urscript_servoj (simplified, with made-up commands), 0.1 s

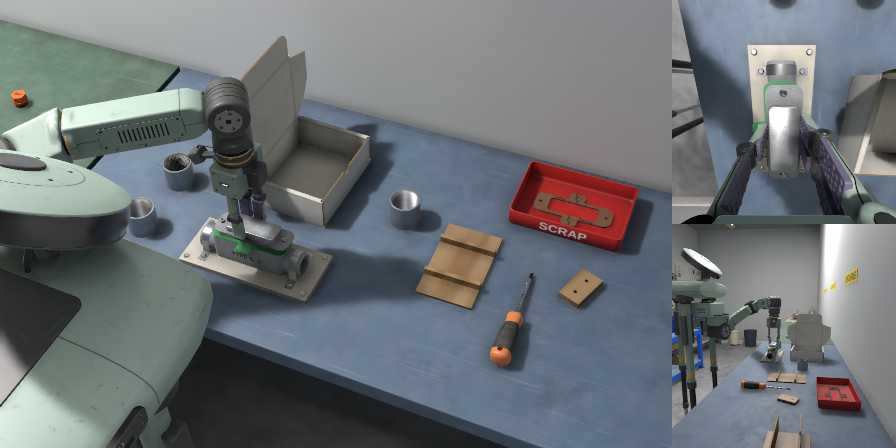R joints -73 112 69 125 60 94 -147, 575 21 97, -1 0 -100, 100 0 -1, 37. Torso joints 590. Base. Camera -342 -640 1249, 61 32 -72, 43 -90 -5
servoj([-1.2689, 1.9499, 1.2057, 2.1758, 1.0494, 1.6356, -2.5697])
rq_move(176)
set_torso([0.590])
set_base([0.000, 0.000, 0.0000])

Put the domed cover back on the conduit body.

servoj([-1.2726, 1.9484, 1.2048, 2.1816, 1.0506, 1.6323, -2.5717])
rq_move(255)
set_base([0.000, 0.000, -0.0001])
